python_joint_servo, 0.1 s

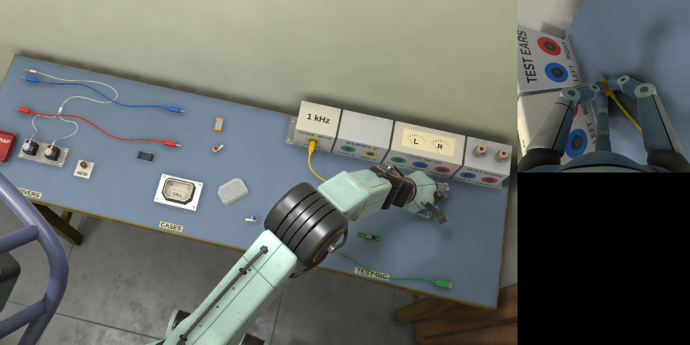R joints 27 48 89 -103 19 -50, 560 -407 17, 37 -60 -70, -37 60 -71, 10, tips 0 -7 147, 15 6 146, -14 6 146. Torso joints 234. Base. Camera 35 -135 1323, 31 11 -94, 34 -94 1
arm.servo_j([0.466, 0.830, 1.550, -1.795, 0.336, -0.871])
arm.gripper.move(0.010)
arm.move_thumb(0.000, -0.007, 0.147)
arm.move_index(0.015, 0.006, 0.146)
arm.move_middle(-0.014, 0.006, 0.146)
torso.move(0.234)
base.move(0.000, 0.000, 0.000)

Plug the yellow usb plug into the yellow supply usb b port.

arm.servo_j([0.466, 0.834, 1.547, -1.796, 0.335, -0.871])
arm.gripper.move(0.000)
arm.move_thumb(0.000, 0.000, 0.142)
arm.move_index(0.002, 0.001, 0.140)
arm.move_middle(-0.001, 0.001, 0.140)
